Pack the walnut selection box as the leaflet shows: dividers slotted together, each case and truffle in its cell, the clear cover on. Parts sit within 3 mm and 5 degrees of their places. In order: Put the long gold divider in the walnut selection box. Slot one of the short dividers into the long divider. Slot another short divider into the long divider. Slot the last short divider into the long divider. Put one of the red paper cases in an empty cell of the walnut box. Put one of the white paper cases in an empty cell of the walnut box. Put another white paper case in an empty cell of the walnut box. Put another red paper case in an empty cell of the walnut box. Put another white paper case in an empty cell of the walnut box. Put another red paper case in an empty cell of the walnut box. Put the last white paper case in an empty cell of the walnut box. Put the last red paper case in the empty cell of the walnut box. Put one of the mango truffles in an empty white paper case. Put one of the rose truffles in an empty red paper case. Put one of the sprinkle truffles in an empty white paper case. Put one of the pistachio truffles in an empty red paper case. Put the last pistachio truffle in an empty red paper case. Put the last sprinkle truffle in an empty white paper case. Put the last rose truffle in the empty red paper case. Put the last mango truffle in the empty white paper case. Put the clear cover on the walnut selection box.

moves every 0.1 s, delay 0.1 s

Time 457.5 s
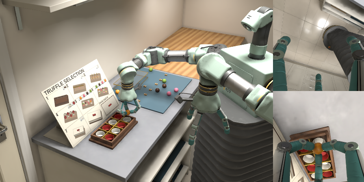C530 R487719570501600500530500405020t500481632i515509632m484510633e520665633 L556658459500600500459500591142t500582647i571459647m429459647e606616413

R500522496
R501514499
hold
hold
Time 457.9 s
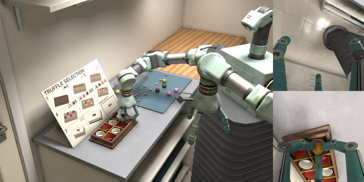C530 R486726569500600500529500404020t500481632i515509632m484510633e520669630 L556657459500600500459500591142t500582647i571459647m429459647e606616412

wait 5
R501499501
hold
hold
hold
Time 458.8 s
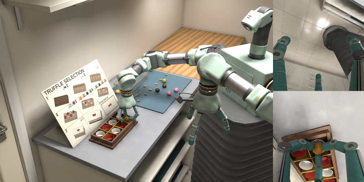C530 R486726569500600500529500404020t500481632i515509632m484510633e520670630 L556658459500600500459500591142t500582647i571459647m429459647e606616412

R502500500t500503498i497499498m503497497
Rt500501499i499500499m501499499
Rt500499500i501500500m499500500
Rt500498500i502501500m498501500
Rt500497500i503502500m497502500
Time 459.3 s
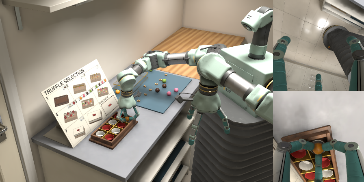C530 R486727569500600500529500404021t500480632i515509632m484510632e520670631 L556658459500600500459500591142t500582647i571459647m429459647e606616412

hold
Rt500499500
hold
Rm498501501
hold
Rt500501500i501500501m499500501
Rt500503499i498499499m502498499
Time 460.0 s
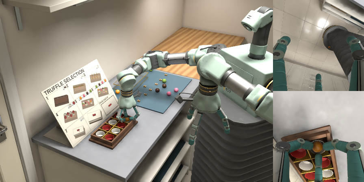C530 R486726569500600500529500404026t500478632i517510632m481511632e520670631 L556658459500600500459500591142t500582647i571459647m429459647e606616412

Rt500505498i495497498m505497498
Rt500506497i493496496m507496496
Rt500499501i502501501m499500501
hold
